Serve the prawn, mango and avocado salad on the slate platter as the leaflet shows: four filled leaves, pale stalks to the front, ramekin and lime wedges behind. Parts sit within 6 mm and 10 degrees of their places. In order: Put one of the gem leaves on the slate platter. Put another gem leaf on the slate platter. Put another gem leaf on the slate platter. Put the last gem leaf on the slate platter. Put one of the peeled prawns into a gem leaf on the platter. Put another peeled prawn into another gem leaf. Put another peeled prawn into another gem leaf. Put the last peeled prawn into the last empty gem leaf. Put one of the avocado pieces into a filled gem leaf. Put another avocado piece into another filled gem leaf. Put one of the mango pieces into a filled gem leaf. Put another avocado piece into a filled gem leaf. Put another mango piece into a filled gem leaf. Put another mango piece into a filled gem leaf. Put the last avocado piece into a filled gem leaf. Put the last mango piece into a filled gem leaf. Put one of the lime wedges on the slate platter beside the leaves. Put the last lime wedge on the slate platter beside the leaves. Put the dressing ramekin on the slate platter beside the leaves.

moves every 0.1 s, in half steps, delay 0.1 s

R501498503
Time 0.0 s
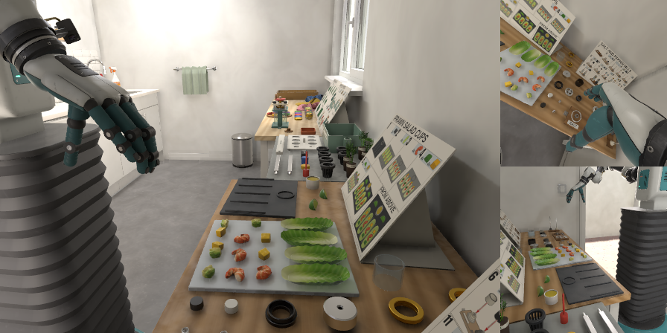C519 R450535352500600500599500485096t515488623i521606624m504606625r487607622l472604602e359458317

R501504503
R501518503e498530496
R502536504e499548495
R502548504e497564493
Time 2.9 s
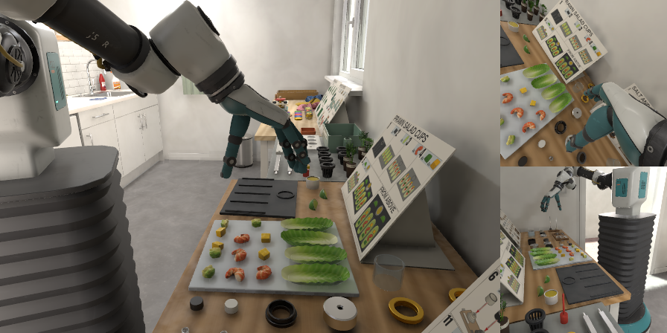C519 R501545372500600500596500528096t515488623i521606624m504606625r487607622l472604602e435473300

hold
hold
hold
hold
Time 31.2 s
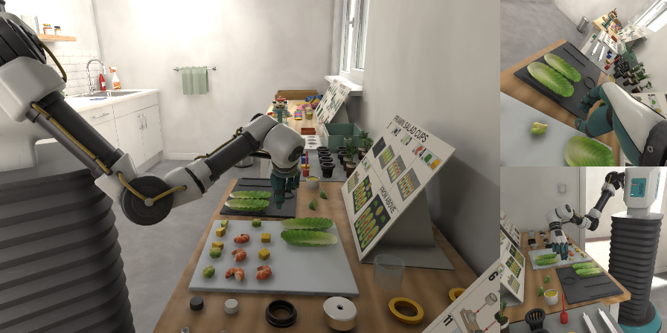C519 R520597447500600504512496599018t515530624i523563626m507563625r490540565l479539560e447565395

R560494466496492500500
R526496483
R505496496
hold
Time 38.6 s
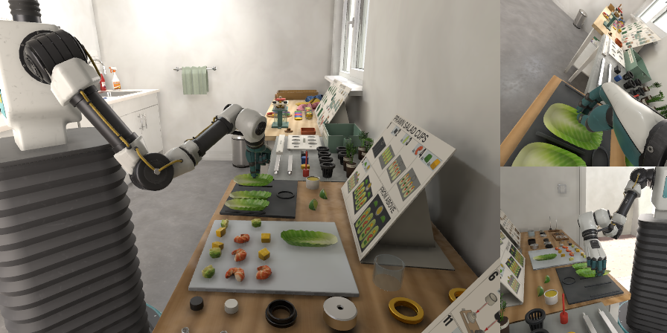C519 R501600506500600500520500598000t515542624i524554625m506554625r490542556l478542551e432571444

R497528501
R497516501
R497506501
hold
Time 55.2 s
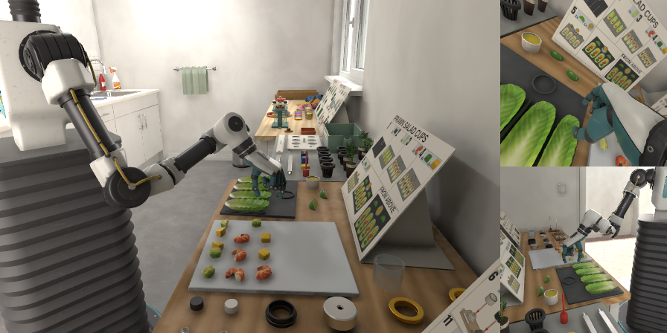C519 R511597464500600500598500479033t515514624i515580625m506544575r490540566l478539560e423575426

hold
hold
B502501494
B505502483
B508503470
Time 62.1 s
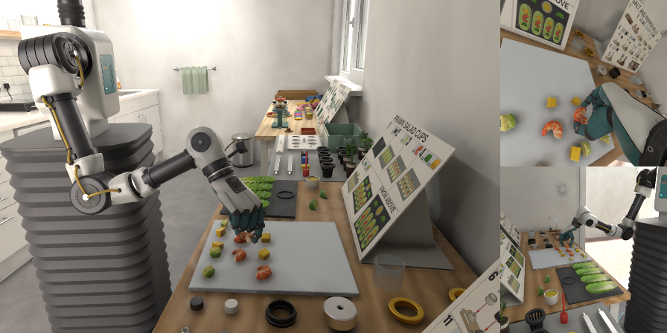C519 R494597414500600501575500434021t515523624i515571625m506545563r490542556l478542551e402579442

B491555522
B491556523
B491555523
Rt500510498i502488498r500501500 B492549521
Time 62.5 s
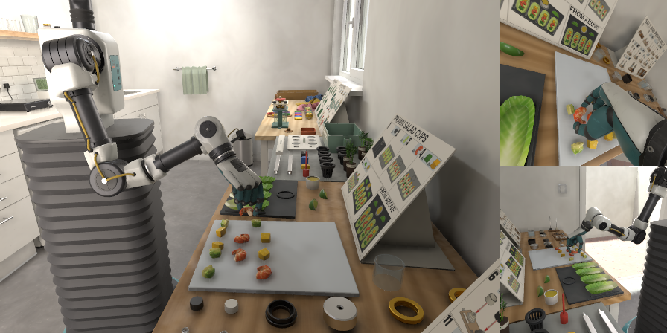C519 R495596446500600500579500439021t515523624i515571625m506545563r490542556l478542551e401579467

B494541517
B495531513
B497519508
hold
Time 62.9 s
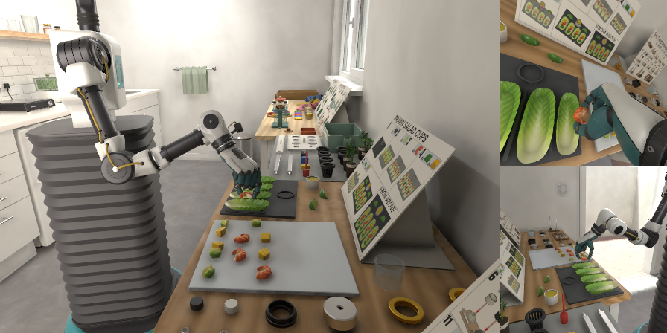C519 R494596468500600500582500443021t515522624i516571626m506545563r490543556l478542551e400579481

hold
hold
hold
hold
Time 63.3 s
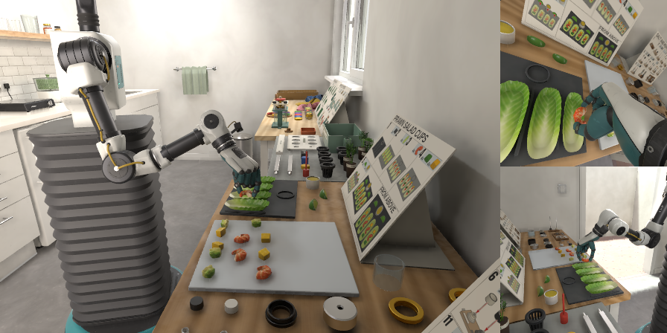C519 R495597467500600501582500443021t515522624i516571626m506545563r490543556l478542551e400579481

hold
hold
hold
hold
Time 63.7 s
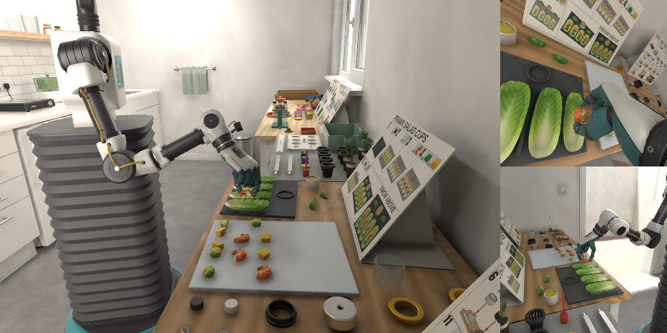C519 R495597468500600500582500443021t515522624i516571626m506545563r490543556l478542551e400579481

hold
R499510502
R497524501
R497534501
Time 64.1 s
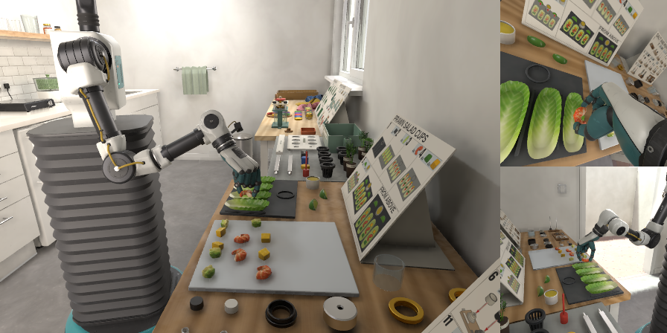C519 R495598468500600500582500443021t515522624i516571626m506545563r490543556l478542551e399579482

R498534499
R500526500
R499516502
hold
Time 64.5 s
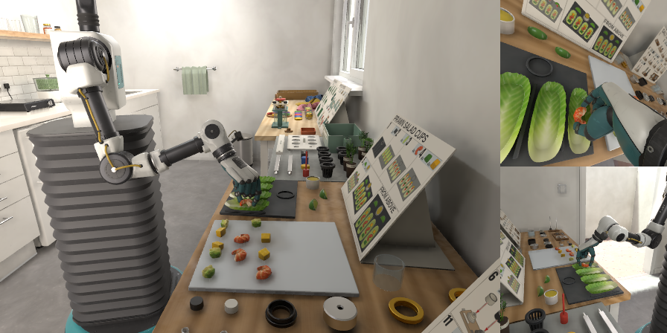C519 R495605468500600500582500443021t515522624i516571626m506545563r490543556l478542551e397580482

hold
hold
Rt500508498i500491498
Rt500503500i500497500
Rt500499500i500501500
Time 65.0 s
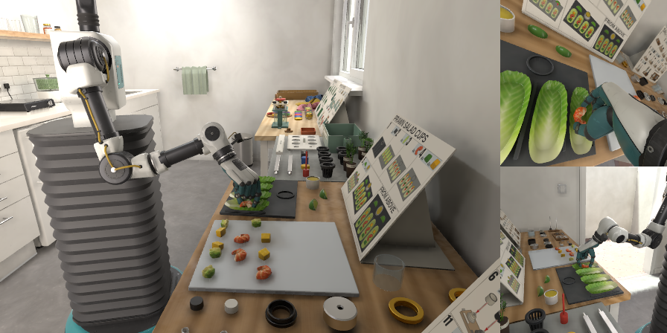C519 R495606468500600500582500443021t515522624i515571626m506545563r490543556l478542551e397580482

Rt500497500i501503500
Rt500495500i501505500
Rt500495500i500505500m500499505r500498503l500500503
Rt500497500m500498507r500497504l500499503
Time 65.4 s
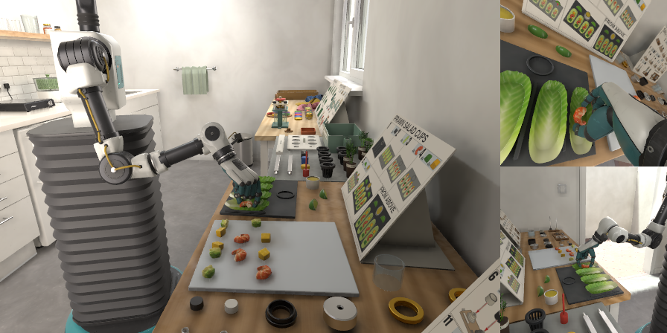C519 R495606468500600500582500443027t515518624i516575626m506545563r490543556l478542551e397580482

Rt500499500i499501500m500498508r500498506l501498506
Rm500500506l500499504
R499496502m500501504l500500503
R499494502r500500502l500500502
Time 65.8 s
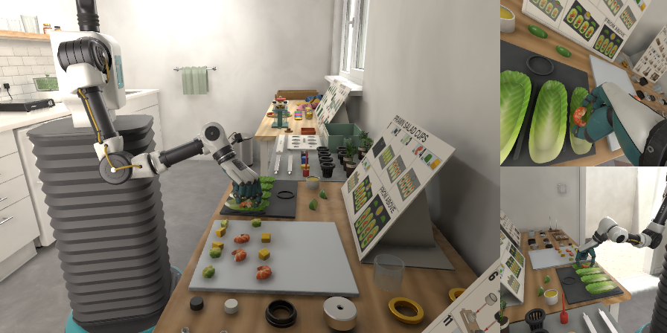C519 R495606468500600500582500443029t515516624i515577626m506543572r490540562l478540557e397580482

R499490502r500500502
R499484502m500500501r500500502
R499474502r500500502l501500501
R498468496500502500500
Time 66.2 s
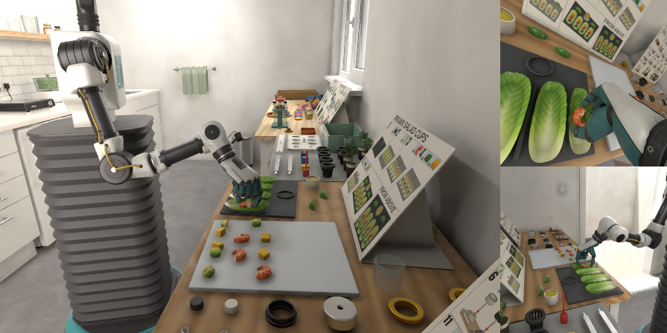C519 R495604468500600500582500443030t515516624i515577626m506544574r490540565l478540558e398579482

R497464470500516500500
R495466439500532500500l500499501
R492476409500548500500
R490490392499556502500
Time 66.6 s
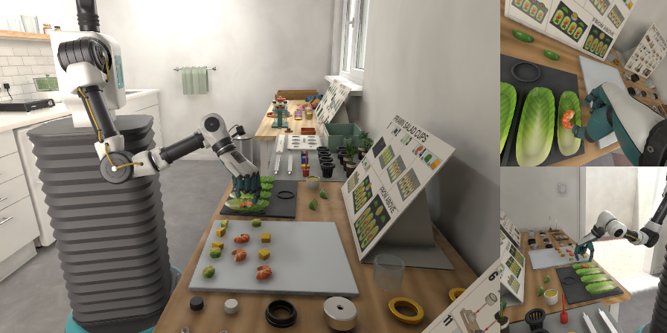C519 R494597459500600501573500431030t515516624i515577626m506544574r490540566l479539559e401577473

R491496383499560502500
R491496383500560500500
R488496383498562499500
R488496383498562499500
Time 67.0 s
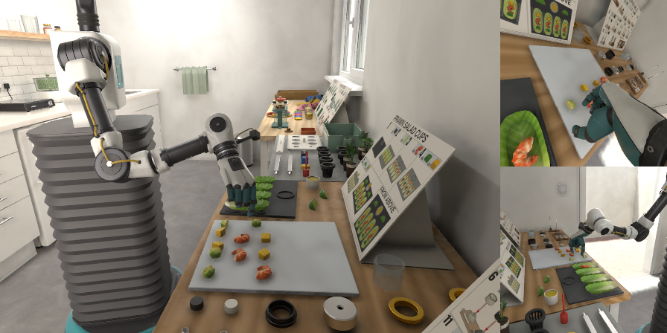C519 R492597435500600501538501407030t515516624i515577626m506544574r490540566l478539560e405570460

R490494384497560501500
R490494387499558502500
R491496402500552500500
R492496420498542499500
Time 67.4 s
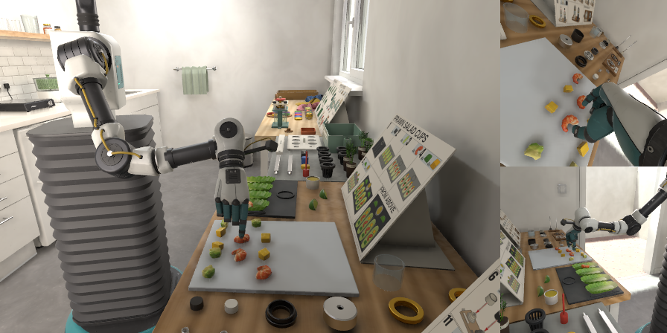C519 R491597411500600501496501400030t515516624i515577626m506544574r490540566l478539560e414561453

R494496455498524499500
hold
hold
hold
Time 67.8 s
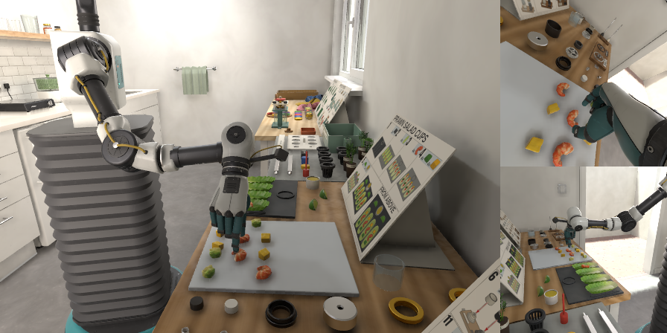C519 R490597403500600500482500402030t515516624i515577626m506544574r490540566l478539560e417559452

R496496502499500502500
R497496501
hold
hold
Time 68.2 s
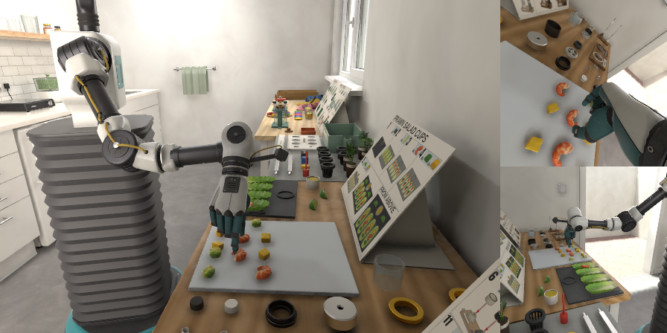C519 R490597403500600500481500402030t515516624i515577626m506544574r490540566l478539560e417558452

R499510502t500497500i500503500
R499524502
R499534502
R499532502t500499500
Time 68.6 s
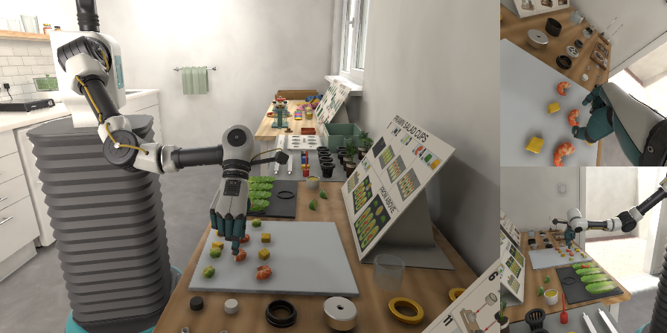C519 R490601403500600500482500402033t515514624i515580626m506544574r490540566l478539560e417559453

R499526502
R498516503
hold
R496500502
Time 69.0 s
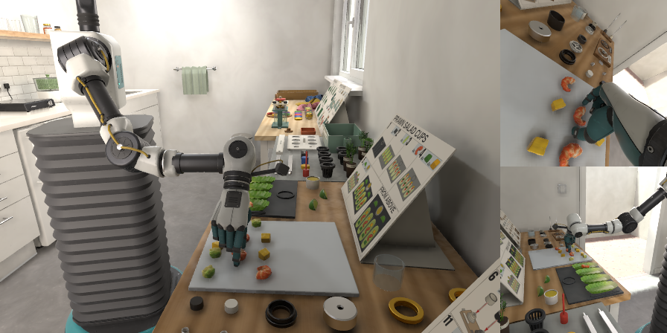C519 R490606403500600500482500402034t515513624i515580626m506544574r490540566l478539560e418560455

hold
R497500501i500499499
hold
Rt500505500i500495500
hold
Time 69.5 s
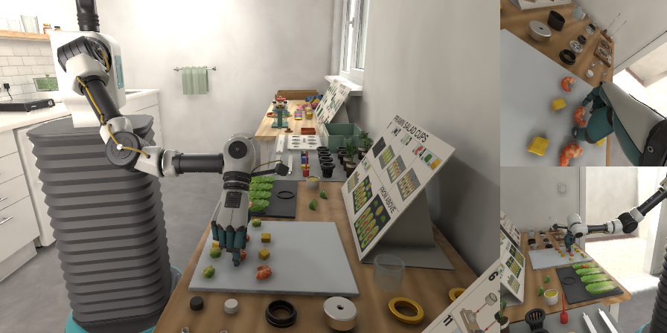C519 R490606403500600500482500402033t515513624i515579625m506544574r490540566l478539560e418560455

Ri500495500
Rt500504500i500495500
Rt500504500i500495500
Rt500504500i500495500
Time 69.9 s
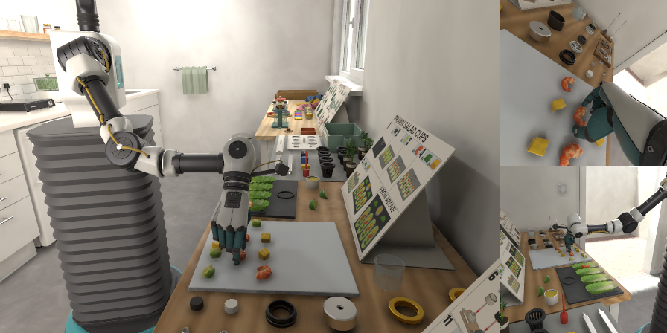C519 R490606403500600500482500402027t515518625i515575625m506544574r490540566l478539560e418560455

Rt500505500i500494500
Rt500505500
Rt500501500i500498500
Rt501505499i501494499m500500499l500500499
Rt501509498i502490498m500500497r500500497l501500497
Rt501512497i502487497
Rt501511498m500500497r500500497
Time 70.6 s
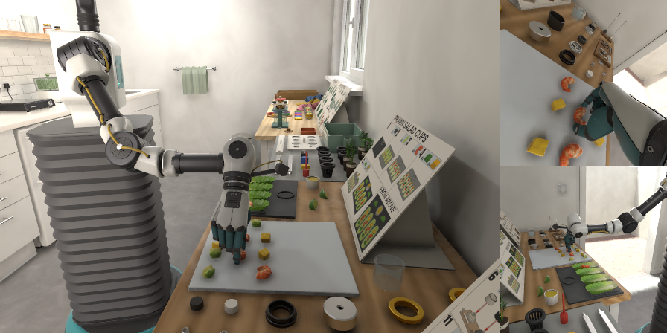C519 R490606403500600500482500402022t515521624i515572625m506544572r490540564l479539558e418560455

Rt500511498m500500497r500500497l501501497
Ri501488498m500500497
Rm500500497r500500497
Rt501511498m500500497r500501497l500500498
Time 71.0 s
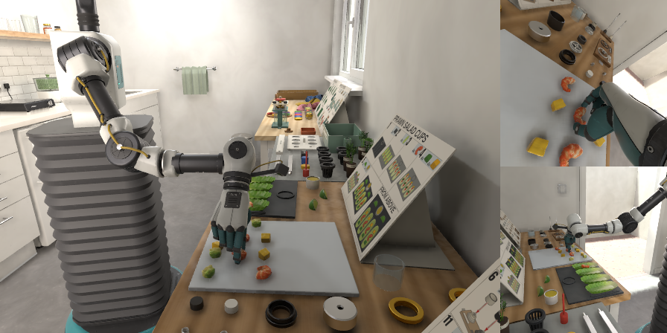C519 R490606403500600500482500402021t515522624i515571625m506544568r490540561l479540555e418560455

R498498503
R498492503m500500497r500501497l500500498
R498484503
R497472501
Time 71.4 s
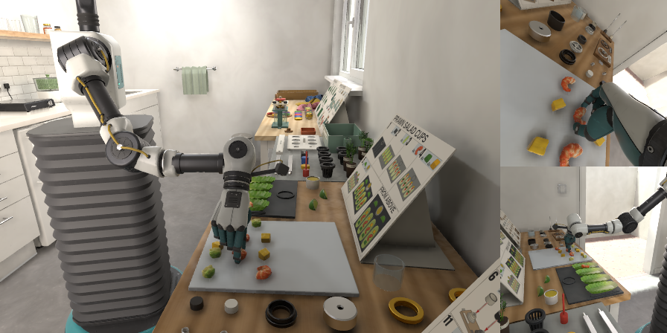C519 R490605403500600500482500402021t515521624i515570625m507544565r490541557l479540552e418560454

R498464508500498500500m500501498r500501499l500501499
R500460535500488500500
R504460568500474500500
R508472600500462500500r499501499l500501499
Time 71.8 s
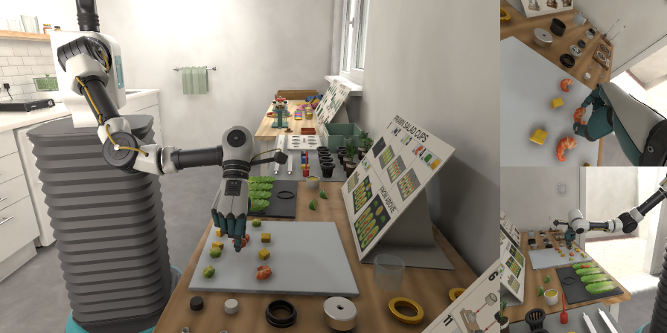C519 R491598409500600500490500400021t515521624i515570625m507545563r490542557l478541552e415561454

R509486622500454500500
R510496632500450500500
R510498632500450500500
R512498628503450499500
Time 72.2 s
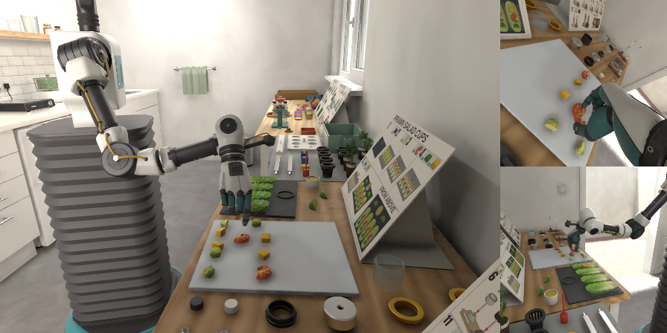C519 R493597434500600499523499403021t515521624i515570625m507545563r490542556l478542551e409570465

R511498630503448499500
R510496627500450500500
R510498632500450500500
R511498630500450500500
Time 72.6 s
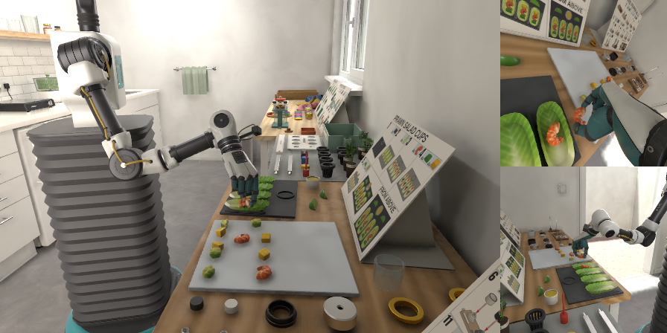C519 R495597461500600500556500417021t515521624i515570625m507545563r490542556l478542551e406577483

R510500624501452498500
R508508603501460498500
R506518576500470500500
R503524541502482501500
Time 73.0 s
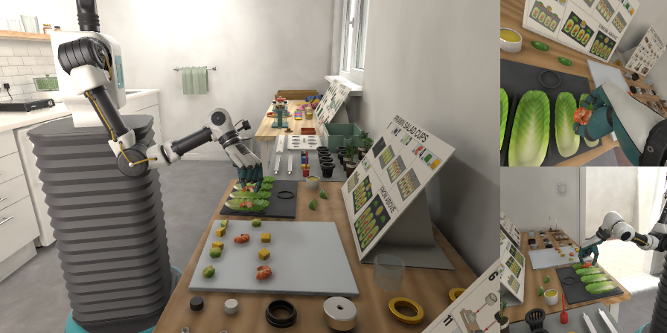C519 R497599482500600499577500437021t515521624i515570625m507545563r490542556l478542551e403579500

R501526514
R497524501
R497520501
R497512501
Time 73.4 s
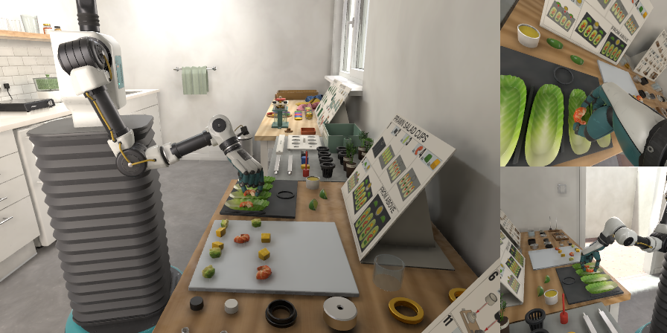C519 R498604484499600500579501439021t515521624i515570625m507545563r490542556l478542551e402579501

R499506502
R499502502
hold
hold
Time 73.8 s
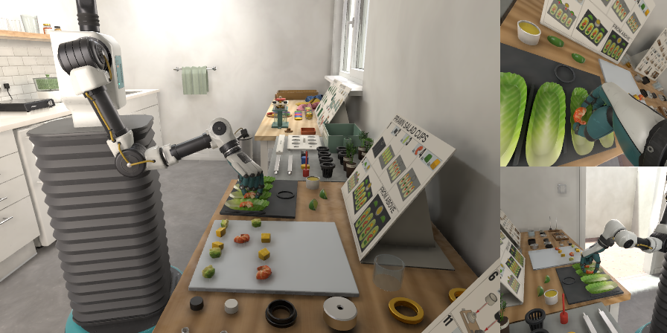C519 R498606484500600500579501439021t515521624i515570625m507545563r490542556l478542551e401579501

hold
Rt500506499i501494499
Rt501500500i500499500
Rt500498500i500502500
Rt500496500i500504500
Rt500496500i500504500
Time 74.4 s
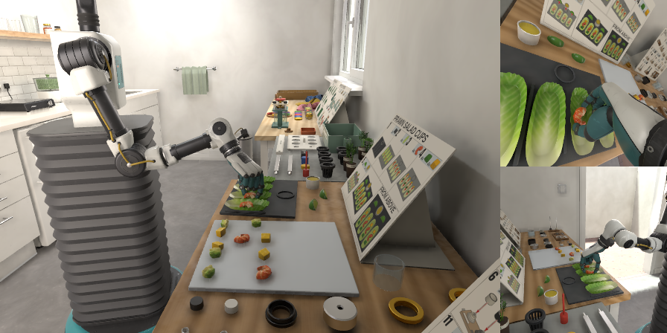C519 R498606484500600500579501439024t516519624i515572626m507545563r490542556l478542551e401579501

Ri500503500
Ri500503500m500500501r500500501l500500501
Rt499500500m500499502r500499502
Rt500501500m500499503
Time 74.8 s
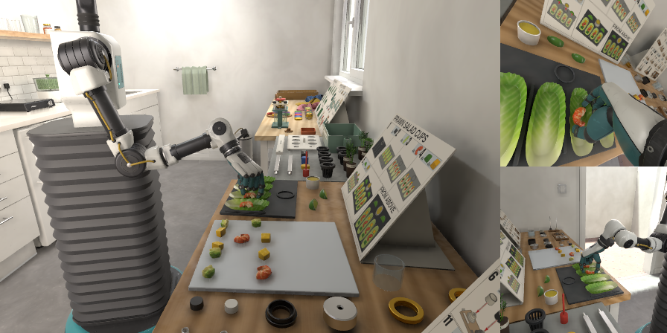C519 R498606484500600500579501439029t515516624i515576626m506545563r490542556l478542551e401579500

R497494501r500500502l500500501
R497492501m500500505r500499504l500500501
R499488502m500500506r500499504l501497504
R499480502t500499500m500500506r500500504l501499503
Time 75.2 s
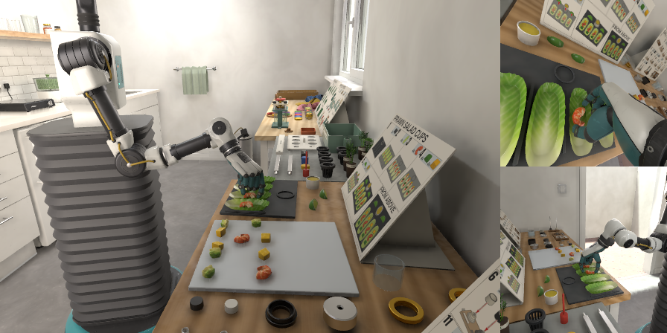C519 R498605484500600500579501439028t515517624i515577626m506544568r490541560l478541553e401579500

R499470502m500500504r500501503l501498505
R495464485498506499500m500500503r500500502
R492462455498514499500r500500502
R491470422500520500500l500500502
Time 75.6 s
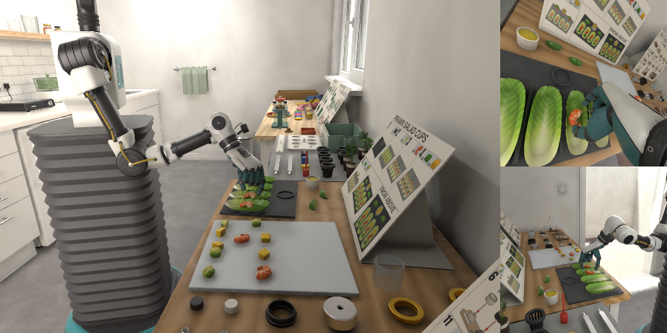C519 R497600482500600500578500437029t515516624i515577626m506544573r490541564l478539558e403579498

R490482396500526500500r500500502
R487494385500530500500
R486496380500532500500r500499501
R485496381500532500500l501500500
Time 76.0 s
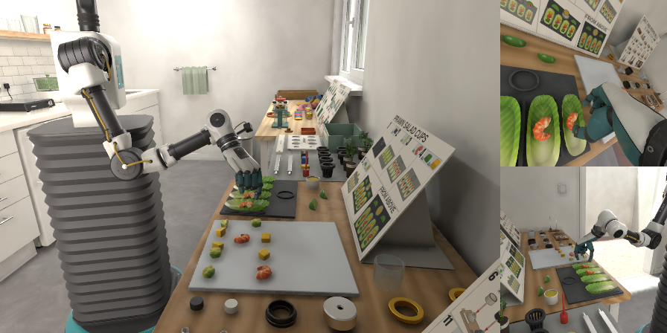C519 R495597460500600500564500424029t515516624i515577626m506544574r490541566l478539559e404577477

R485494381500532500500
R485496384500532500500
R485496384499532502500
R487496392497530501500
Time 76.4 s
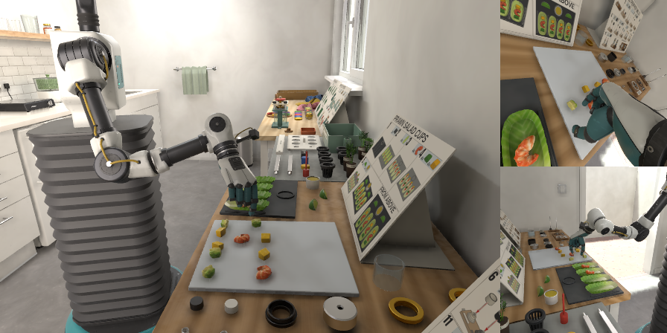C519 R493597436500600501546501411029t515516624i515577626m506544574r490540566l479539559e403569458

R488494407498526499500
R491496437498518499500
R494496471
hold
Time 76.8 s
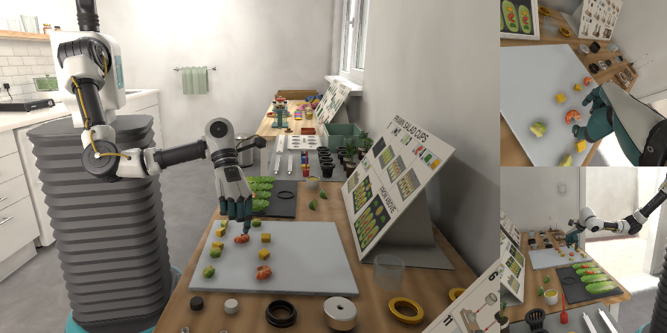C519 R491597419500600500531500405029t515516624i515577626m506544574r490540566l479539559e403564450

hold
hold
hold
hold
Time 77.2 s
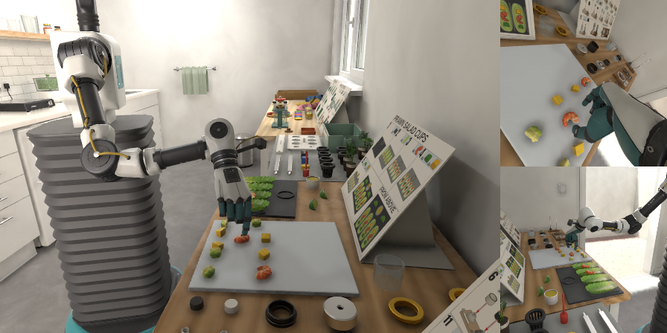C519 R491597419500600500531500405029t515516624i515577626m506544574r490540566l479539559e403564450

R499504502t500505500i500495500
R500510500
R500514500i500494500
R500516500t500504500i500496500
R499524502t500501500
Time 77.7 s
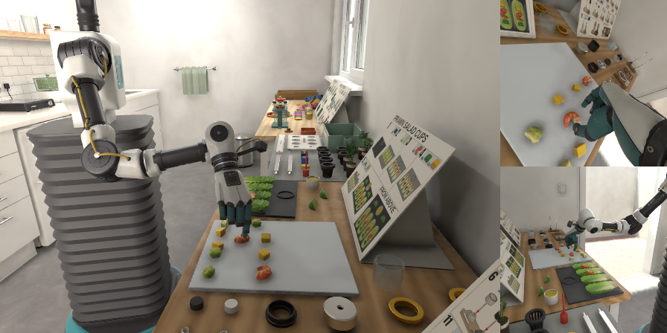C519 R491600419500600500531500405022t515521624i515572626m507544574r490540566l479539559e403565451

R499530502t500505499i501493499m500500499r500500499l500500499
R498526503t500501500i500497500m499500500r501500500l500500501
R499516502t500505499i500494499m500500499r500500499l500500499
Rt499500500i499503500m500500501r500500501l500500501
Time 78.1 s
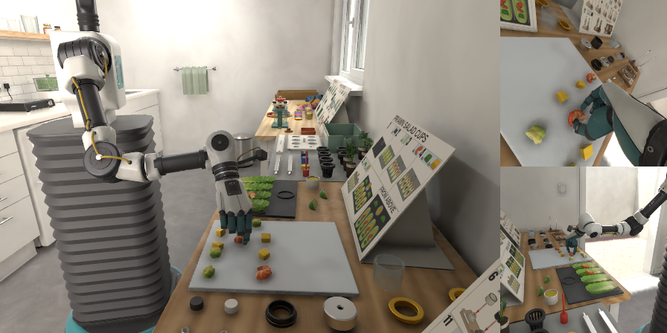C519 R491606419500600500531500405016t515524624i516567625m506543573r490540566l479539559e403567453

hold
Rt500498501i500505501
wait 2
Rt500505500i500496500
R499500502
